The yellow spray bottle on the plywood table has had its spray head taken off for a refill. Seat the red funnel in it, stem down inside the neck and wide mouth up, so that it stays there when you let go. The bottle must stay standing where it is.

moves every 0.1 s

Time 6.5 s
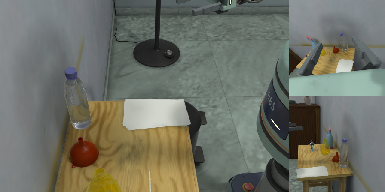C544 R523601441408507462462509592080e664558475

Re510524496
Re510526497
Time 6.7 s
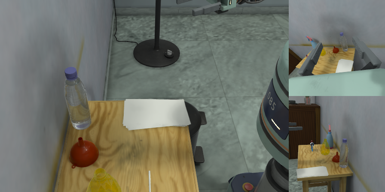C544 R523601441408507461462509592080e666562474

Re510524496
hold
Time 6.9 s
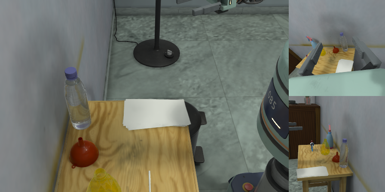C544 R523601441408507462462509592080e667566473

R498502498500500500470
R493506493501501499500e498524500
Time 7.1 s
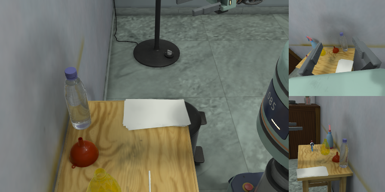C544 R523601441408507462462509592080e668568473

R484514485501502499500e488538504
R472526475502504497500e477556508
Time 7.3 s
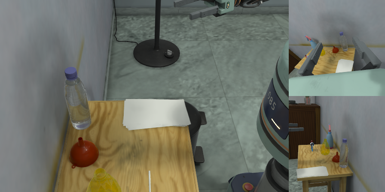C544 R520603439408508463463508593074e667573473

R461536466503505496500
R454544459504506494500
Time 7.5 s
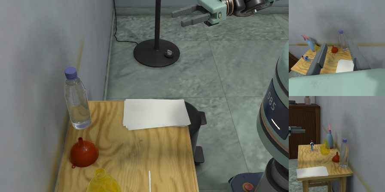C544 R513609434407511465466508594050e662583475

R451547455504507494500e443589500
R450548454504508493500e436587493
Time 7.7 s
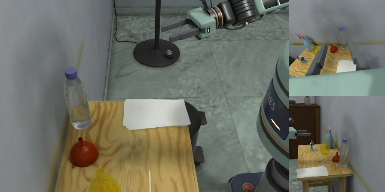C544 R507615428406514468469507595050e654597476

R449549453505509492500e429574492
R449549454505509492500e421557493
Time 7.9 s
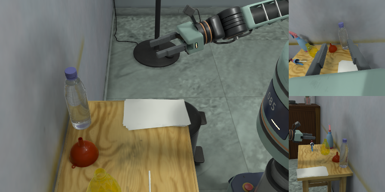C544 R497625419405519474474506597050e643610475

R449550454505509492500e412535498
R449550455504509492500e404518500
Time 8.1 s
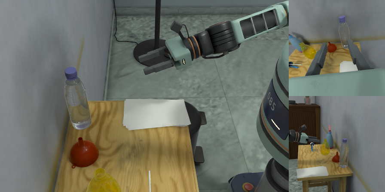C544 R489633412405524479479504598050e630618474

R449549454504509492500e397504500
R449549454504509492500e390494495
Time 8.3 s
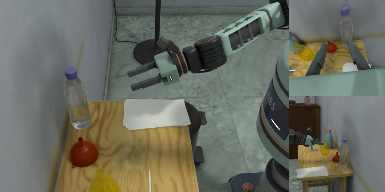C544 R480641405406529484484503599050e614620475

R450549454504509492500e385484489
R450548454503508492500e382474481
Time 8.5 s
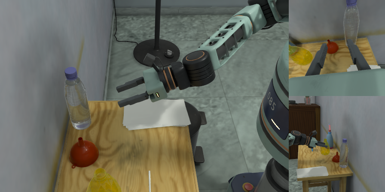C544 R472649398406534489489502599050e596618474

R451546456503508493500e384467473
R455541459502506494500e394464466
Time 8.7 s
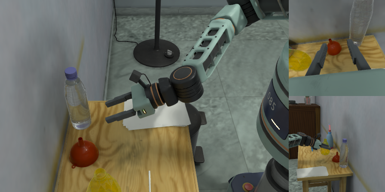C544 R464657391408537493493501600050e578614471

R462534466502505496500e412467464
R472524475501503497500e438475469
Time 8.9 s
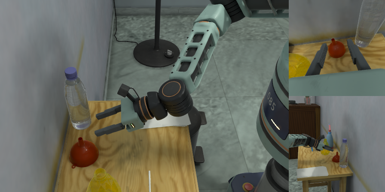C544 R458662386408539496496500600050e562608466

R483515484501502498500e461484478
Re481492488
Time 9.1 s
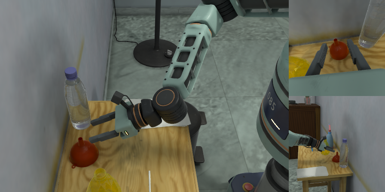C544 R455665383409540497497500600050e554605462

R497502497
hold
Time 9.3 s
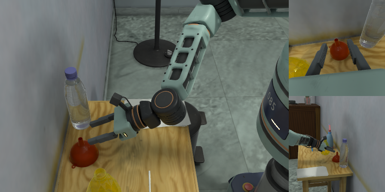C544 R455665383409541498497500600050e552604461

R500500500
hold
R500500500500500500480
R497503499e496499497
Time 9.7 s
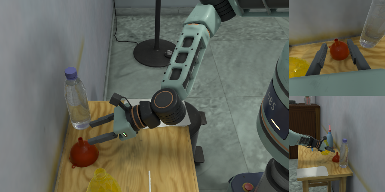C544 R454665383409541498497500600050e552604460

R492507499e490495494
R485515498e480489487
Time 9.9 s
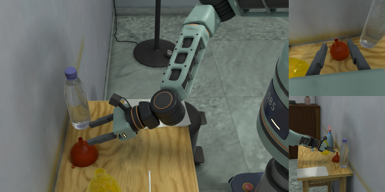C544 R454666383409541497497500600049e551604460

R478521498e471484480
R476523497e468482476
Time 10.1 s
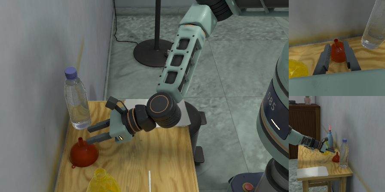C544 R451669383409541497497500600030e547602457

R476521497e470484475
R482515498e478489480
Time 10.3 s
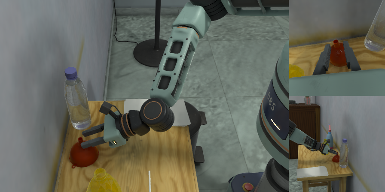C544 R447672382409541498497500600030e542599453

R488510499e487494487
R493505500e493497493
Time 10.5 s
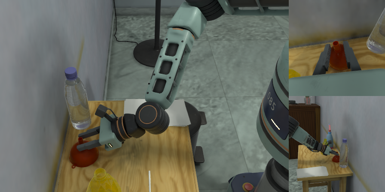C544 R444675382409541497497500600030e539598451

hold
hold
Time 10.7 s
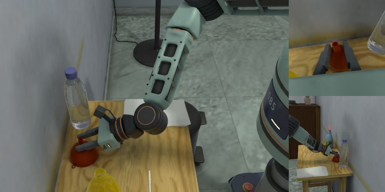C544 R443675382409541498497500600030e538597450

R501500499500500500484
hold
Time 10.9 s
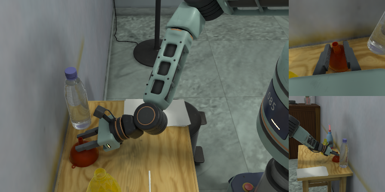C544 R443675382409541498497500600030e538597450

hold
R500499500
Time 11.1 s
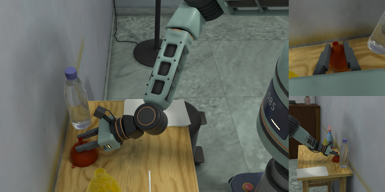C544 R443676382409541498497500600026e538597450

hold
hold
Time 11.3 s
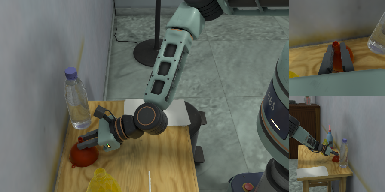C544 R443675382409541498497500600016e538597450

R500499500500500500497
hold
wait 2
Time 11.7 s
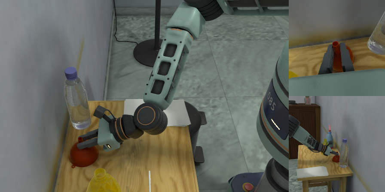C544 R443675382409541498497500600015e538597450

R504497500501500500500
R508493500503499500500
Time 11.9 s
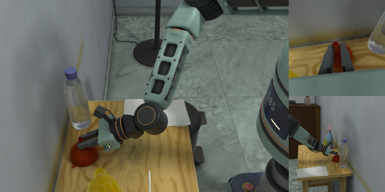C544 R444675382409541498497499600015e538597450

R515487501511496499500
R521482502520492499500
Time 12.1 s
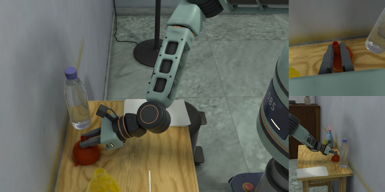C544 R445674382409541498496496600015e538595451

R526481502531487498500
R529483502539484497500
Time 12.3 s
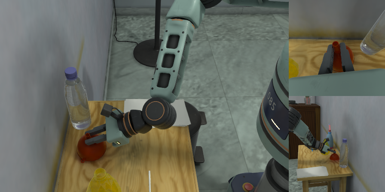C544 R450670382410543499488477597015e536588451

R529487503544482497500
R529491503546480496500
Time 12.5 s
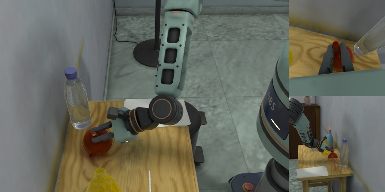C544 R455668382411545500478455587015e532579448

R528495503546479496500
R527497503546478495500
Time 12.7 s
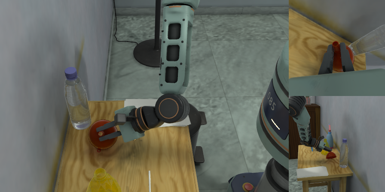C544 R460667383412547501467436570015e528570444

R526499503546478495500
R525501503546477495500
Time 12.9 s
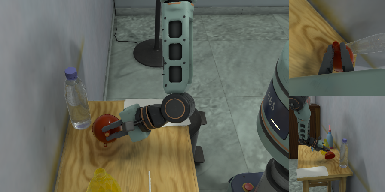C544 R464667383413550503457423547015e525562438

R524503503546477494500
R523505503545476494500
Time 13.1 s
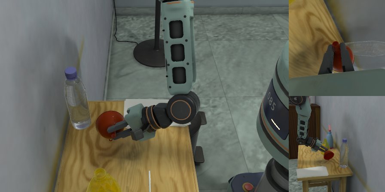C544 R468668383415552504450416520015e521556430

R522506503545476493500
R522508502544475493500
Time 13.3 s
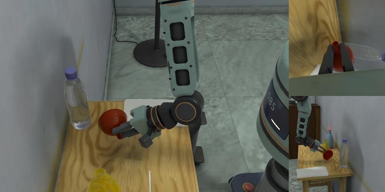C544 R471669384416554506446416492015e518552422

R521509502544474492500
R521510502543474492500
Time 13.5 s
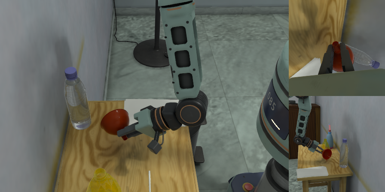C544 R475670384418557507445424465015e516548413

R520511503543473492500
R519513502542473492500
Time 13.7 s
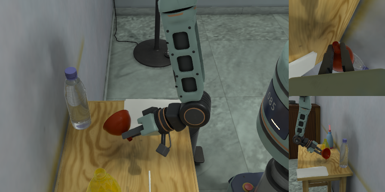C544 R478672384419559508449438441015e515546404

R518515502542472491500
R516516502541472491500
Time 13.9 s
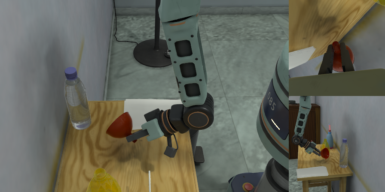C544 R481675384421561510457457421015e514546394

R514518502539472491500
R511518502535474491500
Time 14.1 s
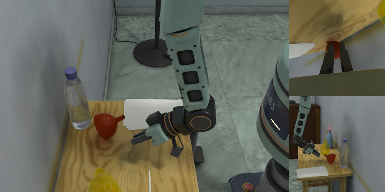C544 R483678385423563511469477408013e513546385

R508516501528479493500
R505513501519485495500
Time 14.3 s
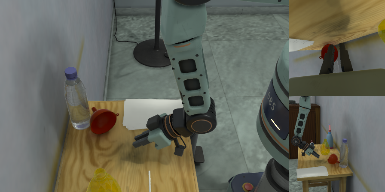C544 R484680385424565511480493402013e513548377

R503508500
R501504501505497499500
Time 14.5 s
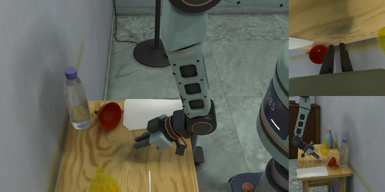C544 R484682385425565511484499401013e514549374

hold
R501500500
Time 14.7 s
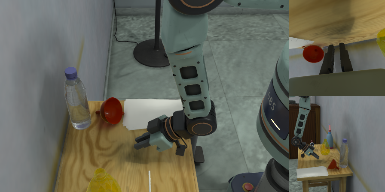C544 R484682385425565512484500401013e514550373

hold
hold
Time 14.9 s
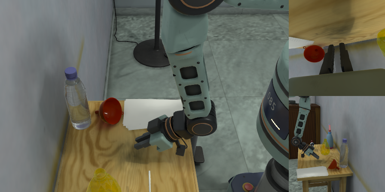C544 R484682385425565512484500401013e514550373

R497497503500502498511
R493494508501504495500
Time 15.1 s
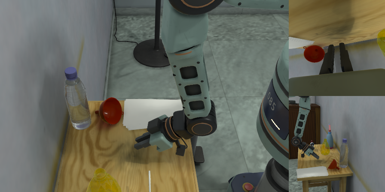C544 R484682385425565512484500401013e514550373

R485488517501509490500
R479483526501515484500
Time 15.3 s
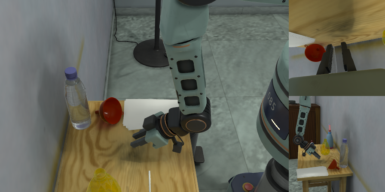C544 R482680388430569517479502402024e514546373

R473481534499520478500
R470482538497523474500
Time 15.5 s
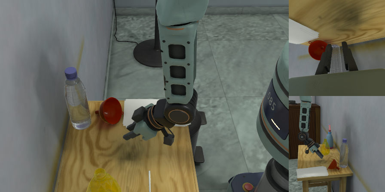C544 R478677394441577524468505405024e516538375

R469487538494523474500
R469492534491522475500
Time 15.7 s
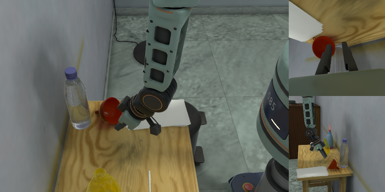C544 R474676399452584528460507409024e518532374

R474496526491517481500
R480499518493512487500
